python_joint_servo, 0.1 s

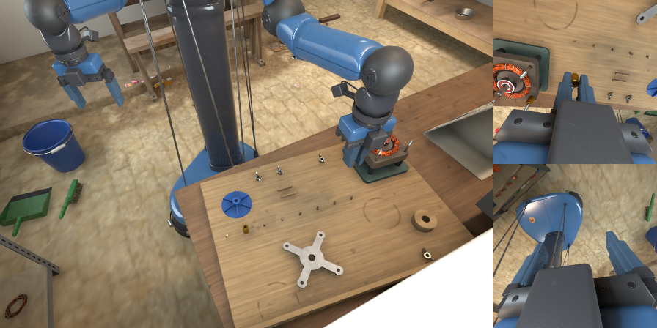R joints 12 -35 138 0 -103 -12, 215 -245 181, 0 0 -100, 0 -100 0, 94. L joints 25 3 99 0 -102 -9, 423 374 136, 1 0 -100, 27 -96 1, 13. Torso joints 823. Base. Camera 812 155 635, -62 -3 -79, 3 100 -6
right.servo_j([0.215, -0.617, 2.412, 0.003, -1.794, -0.215])
right.gripper.move(0.094)
left.servo_j([0.435, 0.059, 1.728, 0.006, -1.784, -0.163])
left.gripper.move(0.013)
torso.move(0.823)
base.move(0.000, 0.000, 0.000)

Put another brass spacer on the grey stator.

left.servo_j([0.561, 0.074, 1.750, -0.001, -1.823, -0.291])
left.gripper.move(0.008)
